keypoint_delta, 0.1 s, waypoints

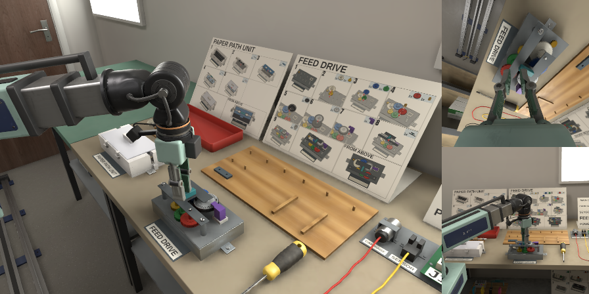R -99 401 526, 0 100 0, 31 0 95, 18. Base. Camera 512, -2 50 87, 100 4 0

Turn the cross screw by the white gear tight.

R484500519535500506467500495 B500500500
